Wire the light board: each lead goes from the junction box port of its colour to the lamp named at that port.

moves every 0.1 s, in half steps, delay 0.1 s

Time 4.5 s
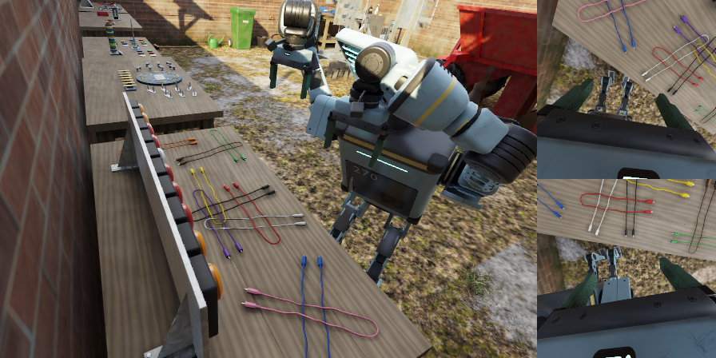C535 R525572472499600500423500563110e538542545 L561583401500600500423500564110e626560372

hold
R500496500e485504500 L500494500
R501482502e463506500 L502482501e488504497
R499468502e455496498 L501466502e485498496
R498456501499500502500e464484496 L499456502499500502500e491476504
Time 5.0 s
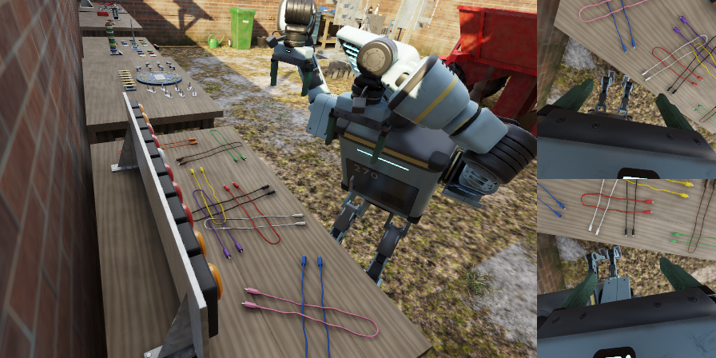C535 R526569473499600499422500563110e535543545 L561580401500600500423500564110e625560372

R501448502e473476494 L499448502e497460510
R503452503e483470495 L502452501e501458511
R500460500e488468499 L502458501e502458509
R498460499e490468499 L500460500e502460507
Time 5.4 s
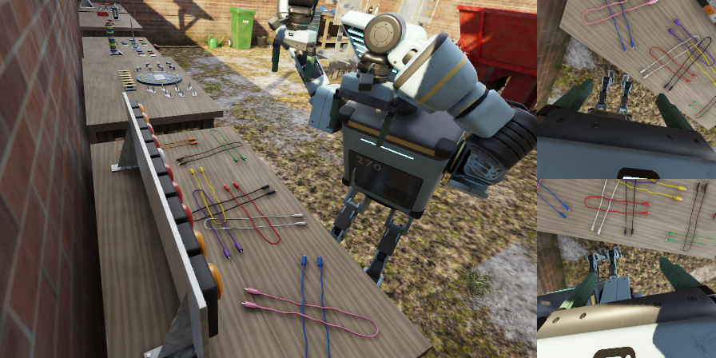C535 R526559473498600499422499563110e528538544 L561569401499600500423500564110e624553373

R500458500498500499500e492466500 L498460499e502458509
R500460500e494464500 L500460500e502460509
R500464500e492464498 L500462500e502462507
R499470498e490466497 L499472498e503466505
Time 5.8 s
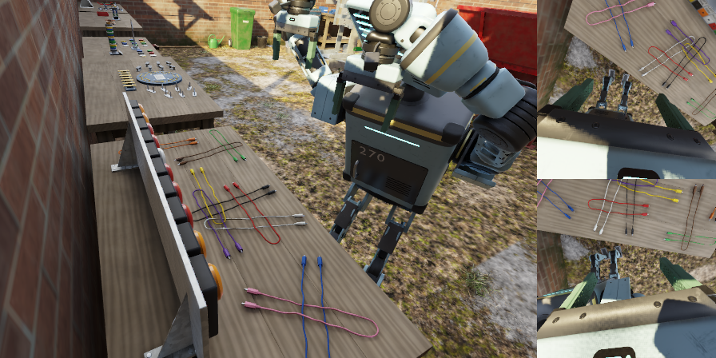C535 R526549473499600498422500563110e527530544 L561560401499600500423500564110e624544375

R497484497502500499500e488472499 L497486495501500498500e504474499
R497498497e488488497 L497500495
hold
hold
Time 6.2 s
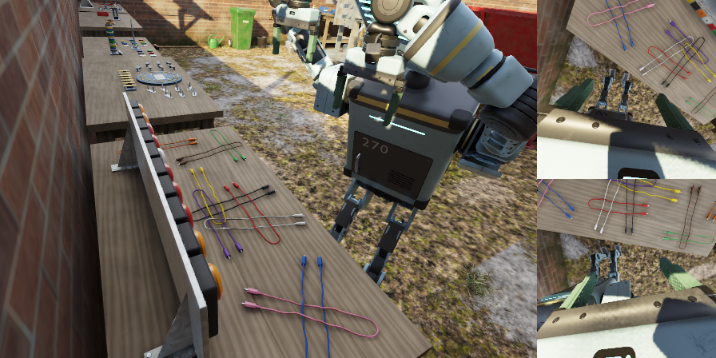C535 R525547472499600500422500563110e524525543 L560558400500600500423500564110e625538375

hold
hold
hold
R496500501500502500500
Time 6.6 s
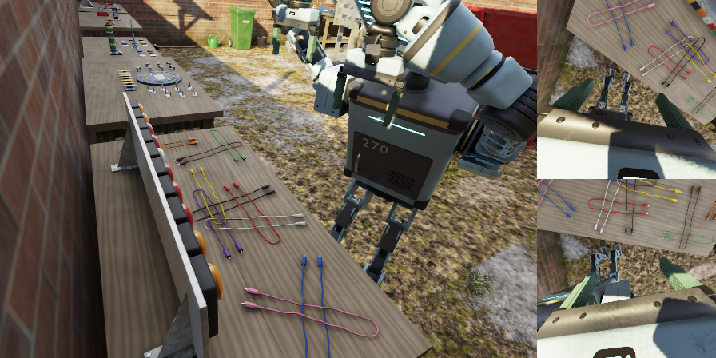C535 R526547472499600499422500563110e524525543 L561557400500600500423500564110e625538375

R491502502500504500500
R488504507498506501500
R483508510496508501500e500510515
R476510512496512501500e501512519
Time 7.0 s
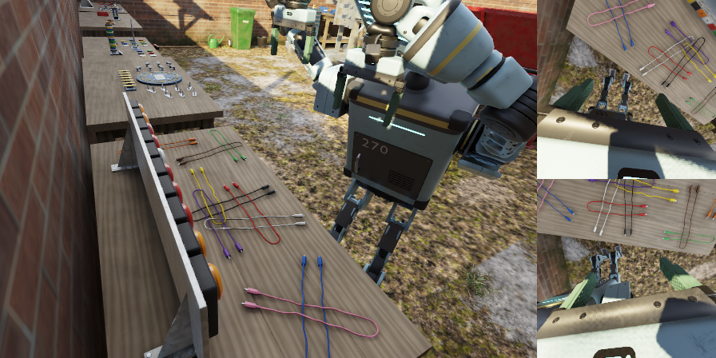C535 R523547473499600498425500566110e524526544 L561557400500600500423500564110e625538375

R471512515495514503500e500514521
R467516516495514503500e497520524
R464520517494516500500e497524526
R459524520493520502500e496528528
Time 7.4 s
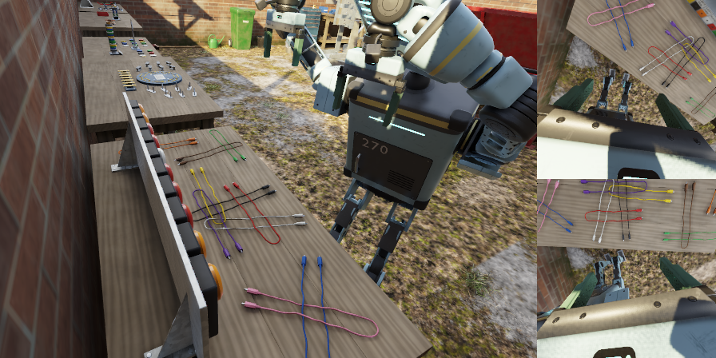C535 R516551477497600495432502573110e524529549 L561557400500600500423500564110e625538375

R456530523493520502500e494532529
R454534524494520500500e494536529
R452540524494520500500e492540529
R452544522494520500500e490544528
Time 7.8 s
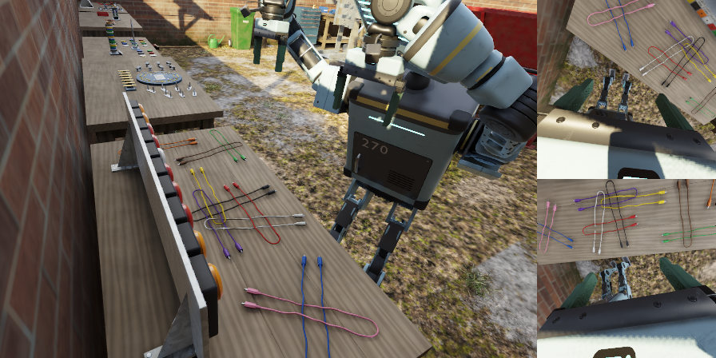C535 R506558482496599490444506583110e522537555 L561557400500600500423500564110e625538375

R453548518492520500500e491546526
R454556516492520500500e489550524
R455562512494518500500e486554519
R459566507494516500500e484556514
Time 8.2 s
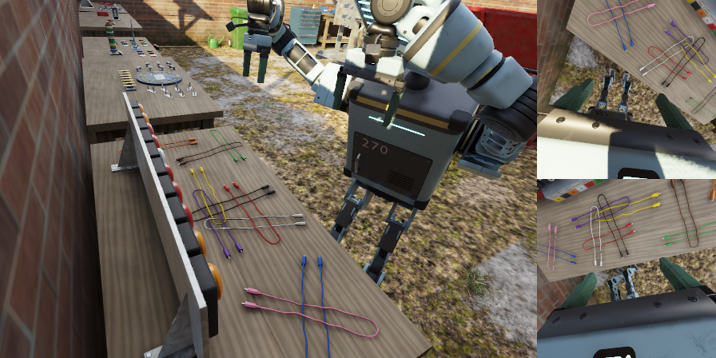C535 R496569486494599484458512590110e520547561 L561557400500600500423500564110e625538375

R463568500494516498500e481558509
R467570493494514498500e479558502
R472576482496510501500e478560498
R477574473496508501500e476560491
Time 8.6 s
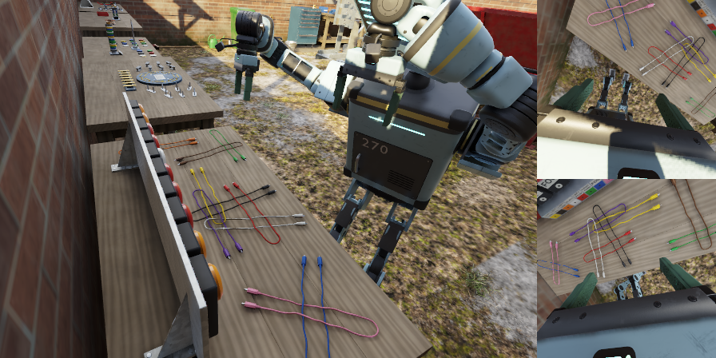C535 R487585486493598480468516593110e516561563 L561557400500600500423500564110e625538375

R483572466496504501500e475556485
R489570459497502503500e473554478
R493568450496500505500e471550471
R500564442496496505500e472548465
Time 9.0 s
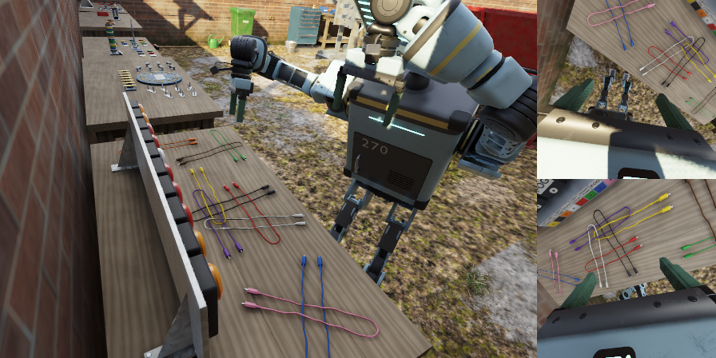C535 R484601478491597478471519594110e510573560 L561557400500600500423500564110e625539375

R505560437498494506500e472542461 Le500500500
R511552432497492510500e473536457
R517548424497488512500e470532450
R523542425497488512500e473524447
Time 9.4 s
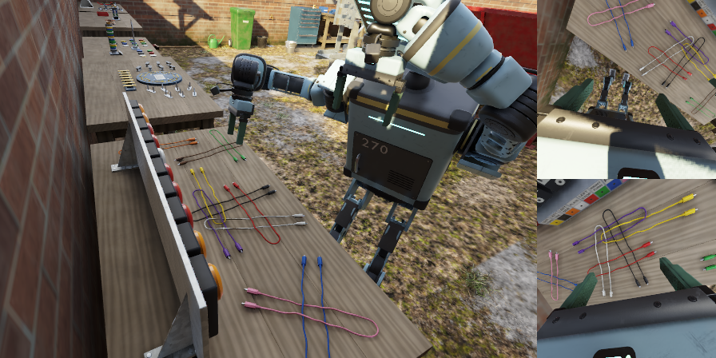C535 R486614464487596475465519592110e504583551 L561557401500600500423500564110e625538375

R524532428496486513500e476518445
R528528429496484513500e478512446
R530524431496486513500e480506447
R531518434496484515500e482500445
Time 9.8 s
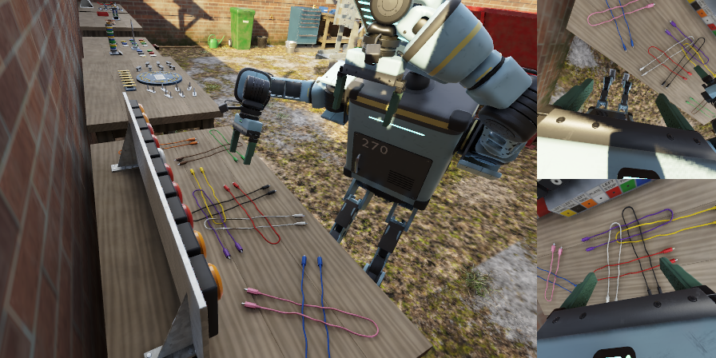C535 R491622448481594471453517587110e498587539 L561557400500600500423500564110e625539375

R532516438495484517500e485496450
R532512445496484515500e487492449
R533508449498484516500e488490453
R532506453498484516500e490488454
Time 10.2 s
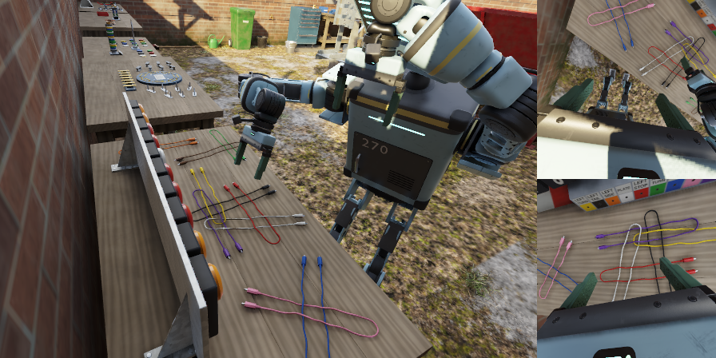C535 R498625434474590466441513580110e494587527 L561557400500600500423500564110e625538375

R531504457496484515500e493484459
R529506463496486513500e494484463 L500502500
R524500467496488513500e495482465
R522500473497488512500e498484470
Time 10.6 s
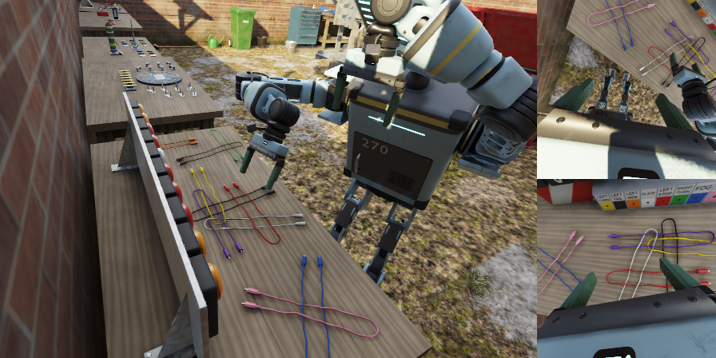C535 R505626425468586461431507572110e492584517 L561557400500600500423500564110e625538375

R521500479497488512500e498486477
R518500482499490510500e498484479
R514502485500492508500e500488479
R510498486498494508500e500488484
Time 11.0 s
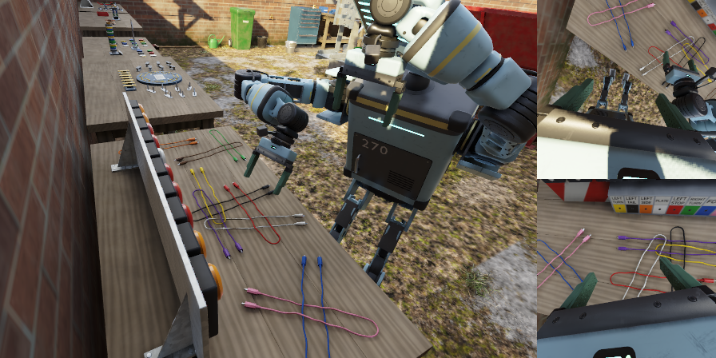C535 R509626420464583457425502566110e492580511 L561557400500600500423500564110e625539375

R509502490499496504500e499492489
R505500495499496502500e502496492
R502500499499498502500e501498498
hold
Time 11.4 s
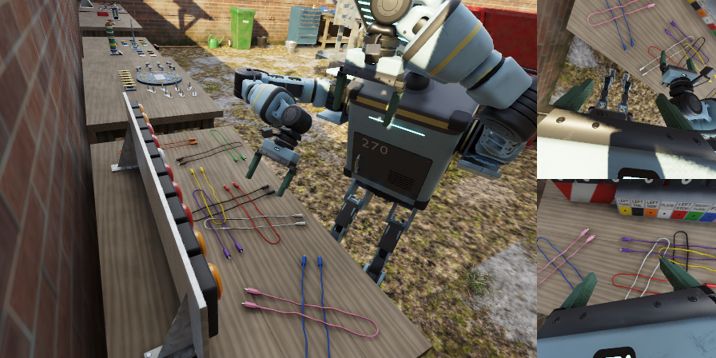C535 R511626418463581455423500564110e492578509 L561557401500600500423500564110e625539375

hold
hold
R500500500
R500500500500500500460 L504508495500500500460
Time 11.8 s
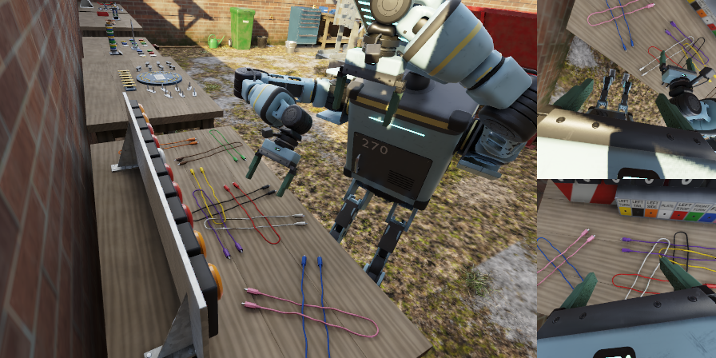C535 R511626418463581455423500564110e492578509 L561557400500600500423500564110e625539375

R500500500500500500460 L515532477499500502460e533500472
R501500498502500501460 L527558456497500503460e560494457
R501500498502500501460 L539574442492500508460e578492451
R502500501500500500460 L544582438487500511460e585506447
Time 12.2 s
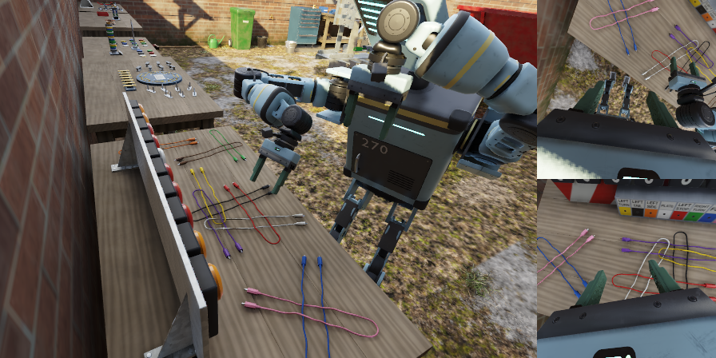C535 R511626418462581455423500564070e492578508 L565566394498600498423500564067e632538370

R499500502500500500462 L544582438482500514472e581520448
L544582440479500517500
R500500500 L542584439478500519500
L543584437476500520500
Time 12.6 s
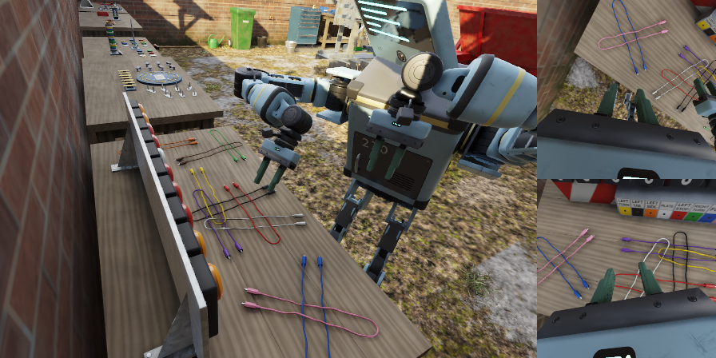C535 R511626419462581455423500564035e492578508 L574585380486598483423500563032e650542358

L544580440476500520500e575556461
L544580440476500520500e576558467
L542582439478500519500e578556474
L542582439481502517500e578554482
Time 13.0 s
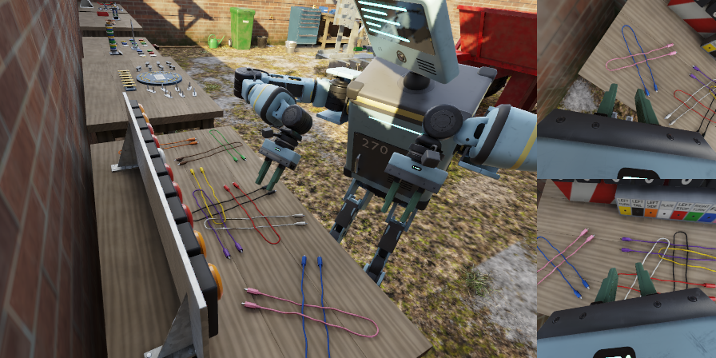C535 R511626418462581455423500564032e492578508 L584604365472589466423500563032e667554350

L544582440482500514500e572558487
L541580441487500511500e569558492
L535566450492500506500
L527548462495500503500
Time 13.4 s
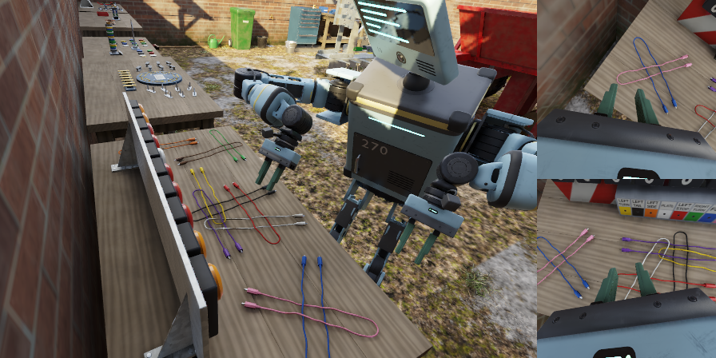C535 R511627418463581455423499564032e492578508 L593622352463582456423500564032e683567347

L512522480
hold
hold
L500500500
hold
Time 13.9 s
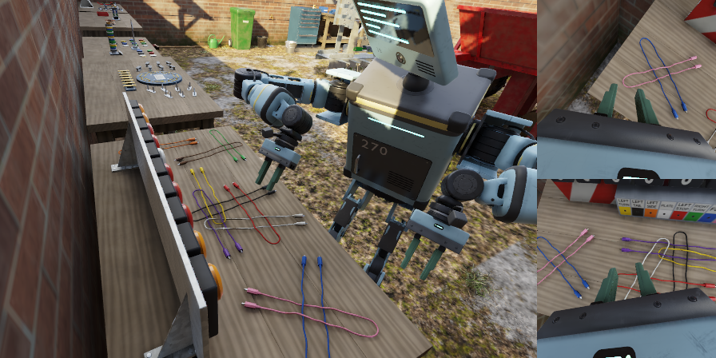C535 R511626418462581455423499564032e492578508 L596626348462581455423500564032e689571347

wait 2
B501498498
B503493492
B505487484
B508482477
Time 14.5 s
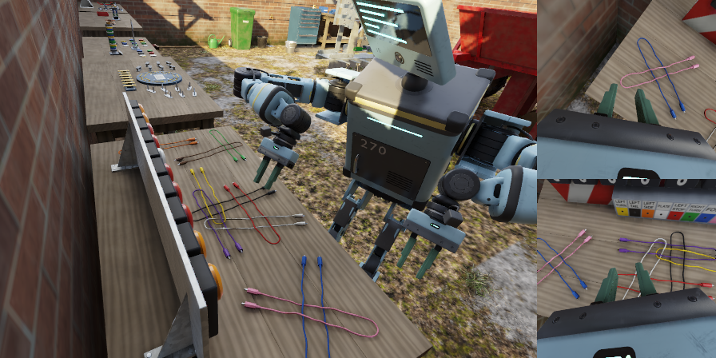C535 R508626421461581456424499565032e491579510 L592626349461581455424500565032e686571347

B510477471
B511472466
B512468462
B513466459
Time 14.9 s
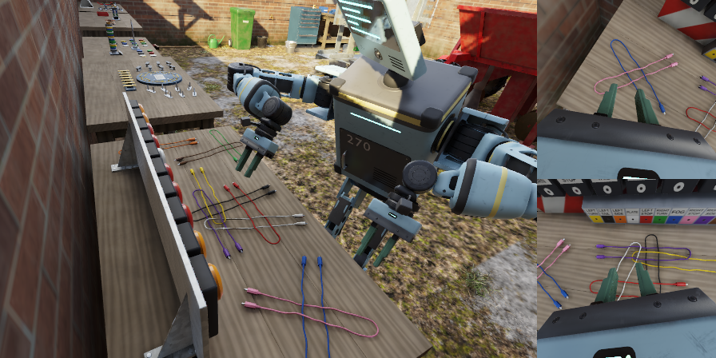C535 R492626437458581460430499572032e484579525 L568626358458581459431500572032e664571346

B514465457
B514465456
B513466458
B513468460
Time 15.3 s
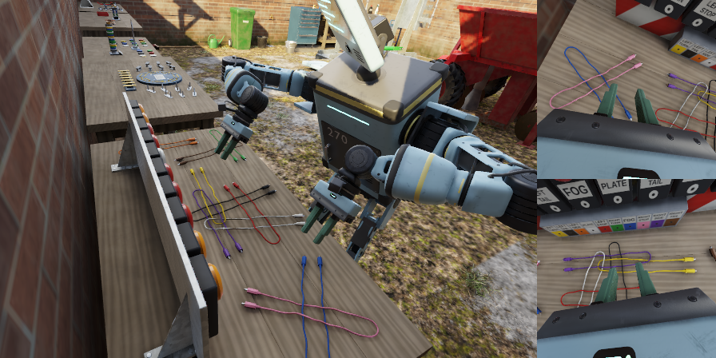C535 R471626462453581466441500580032e476579550 L537626373453581465441500580032e631571349

B512470464
B510474469
B508479474
B506485480
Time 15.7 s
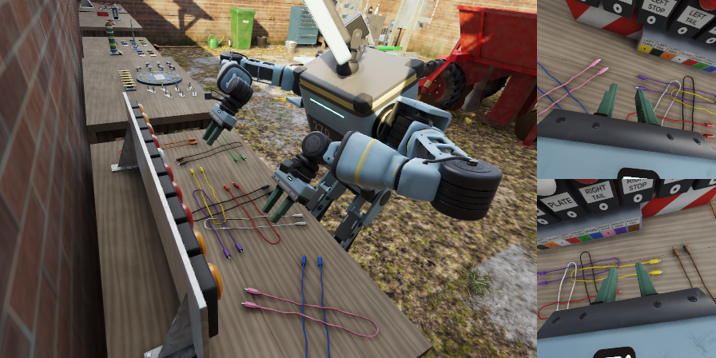C535 R457626484449581471449500586032e471579573 L513626389449581470450500586032e602571355

B504490487
hold
hold
hold
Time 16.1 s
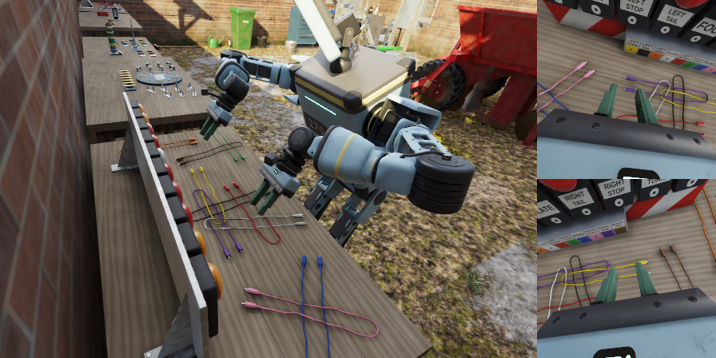C535 R454626491449581472452500588032e470579581 L506626394448581472452500588032e592571358

hold
hold
hold
hold
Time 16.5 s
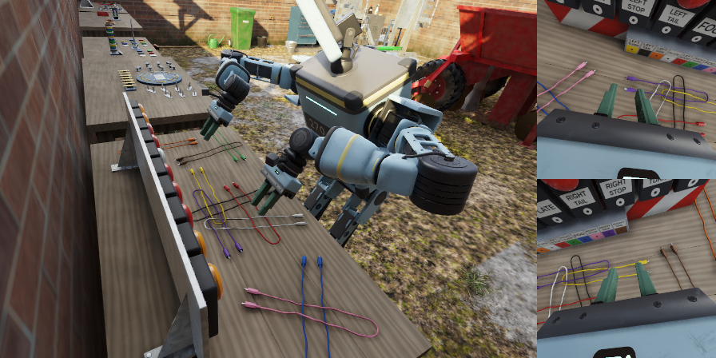C535 R454626490448581472452499588032e470579581 L507626394448581472452500588032e592571358

hold
E507502
E529508
E561516
E590524
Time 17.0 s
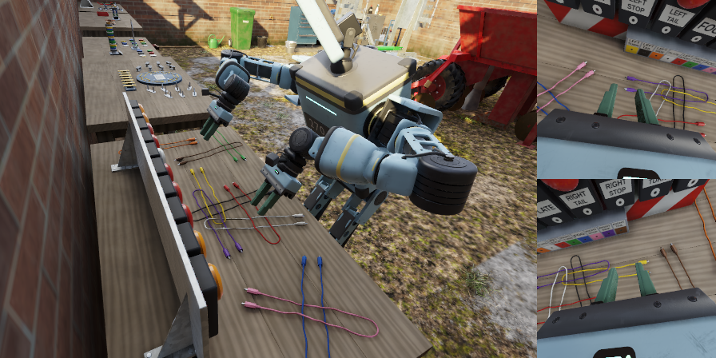C535 R454626490448581472452499588032e470579581 L507626394448581472452500588032e592571358

E605528
E601527
E579521
hold
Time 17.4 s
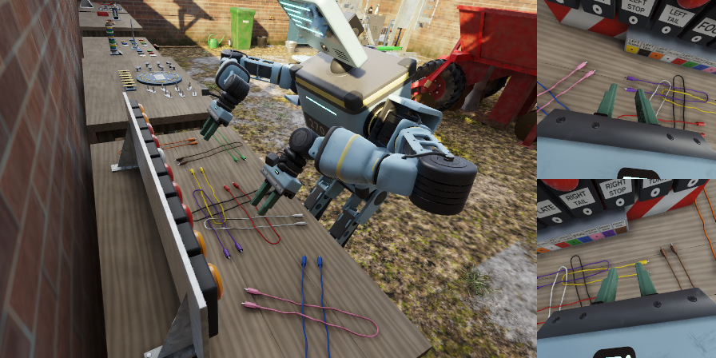C535 R454626490448581472452499588032e470579581 L507626394448581472452500588032e592571358

hold
hold
hold
hold
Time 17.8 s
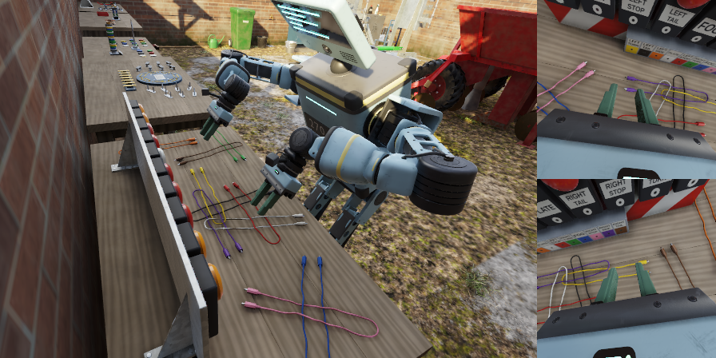C535 R454626490448581472452499588032e470579581 L507626394448581472452500588032e592571358

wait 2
R511498526505496496500 L516504516508488498500
R520494554512490491500 L530510528516474495500
R525486571519484483500 L525516530520460493500
R528484574525476475500 L511524522525450491500
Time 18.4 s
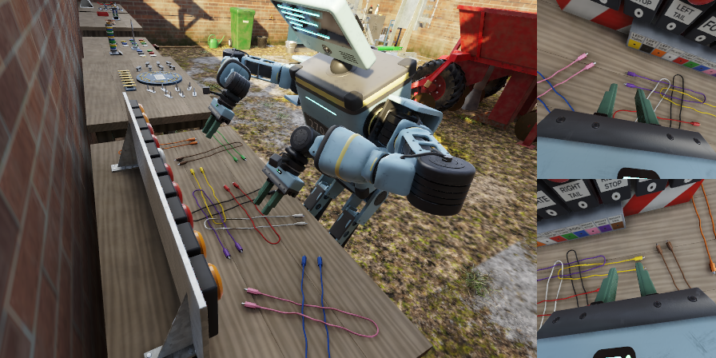C535 R457626496452584474449497586032e473578586 L510627397452583472444495583032e591571358

R527482572528470470500 L498528512525442491500
R527480572530468466500 L493528505524438490500e451504514
R529478573525470466500 L487526502522438489500
R529480573521472470500 L481526501517438489500
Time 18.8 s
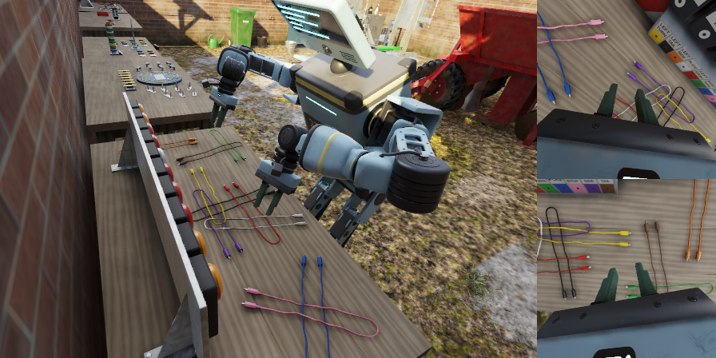C535 R463622512476596484431495573032e479575597 L511633400470591472414488550032e581573361

R525488566514480478500 L478530499513438489500
R520492554509488487500 L471532495509438491500
R512496532506494494500 L465532490505438491500
L459534487503438490500
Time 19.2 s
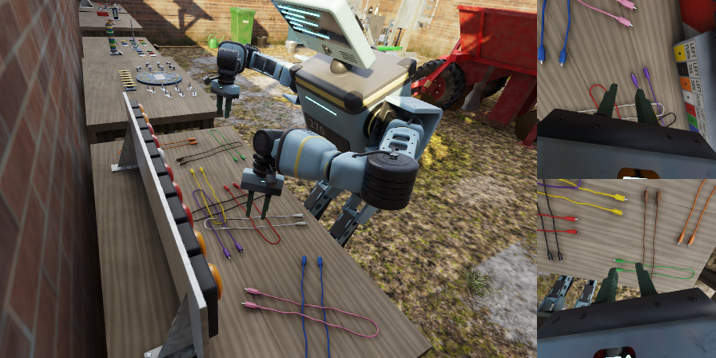C535 R468618526494600492420500560032e485576605 L506639400491596473400492503032e569577365

L446538482500440491500e437518541
L437538477498448492500
L436534474498466495500
L445528475497482496500
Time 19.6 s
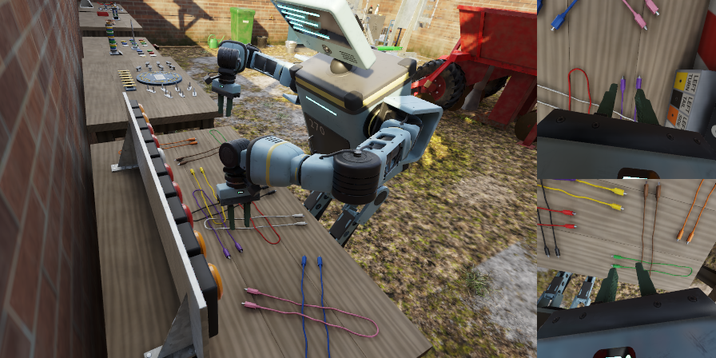C535 R469618527495600493420500560032e486576605 L494647396511596474409499459032e555581374

L468514483498492499500
L489504494
hold
hold
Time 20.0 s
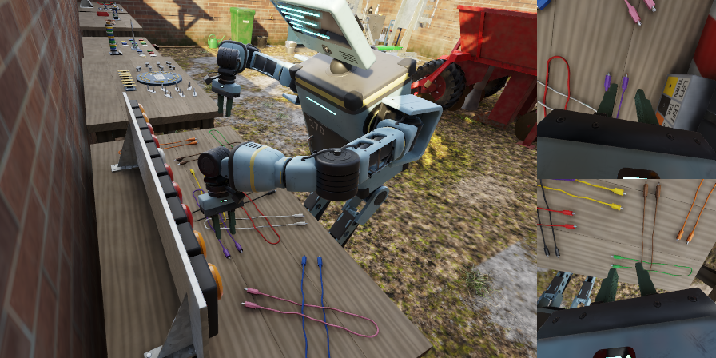C535 R469618527495600493420500560032e486576605 L487651393515596475413501450032e550584379

hold
L501522494484500491500
L505546491468498483500
L504560493465498481500
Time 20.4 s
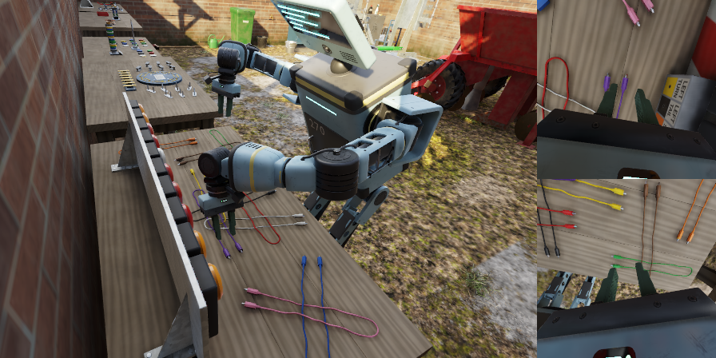C535 R469618527495600493420500560032e486576605 L487653392517594470413500451032e548585381

L503562495470500484500
L504558497482500490500
L503546499
L501530498
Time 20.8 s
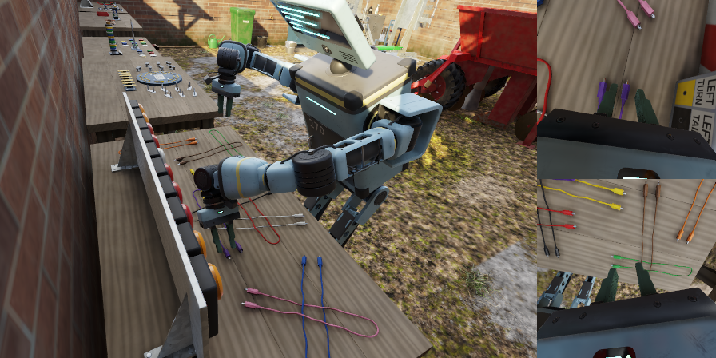C535 R469618528495600493420500560032e486576605 L487666391528583452414500450032e540593392

L500516500
hold
hold
hold
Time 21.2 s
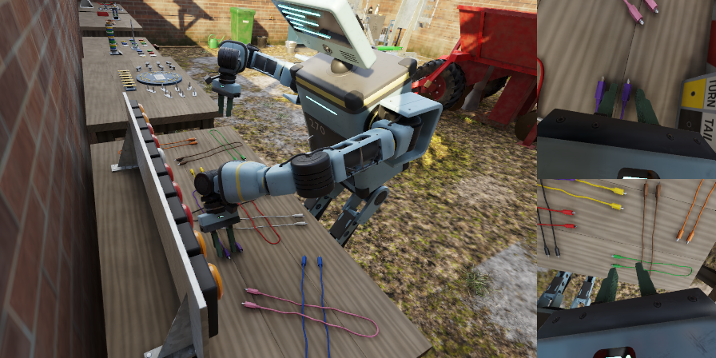C535 R469618528495600493420500560032e486576605 L488669391528582451414500450032e539595393

hold
L500508500
L500504500
L500502500
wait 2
L500502500502500501468
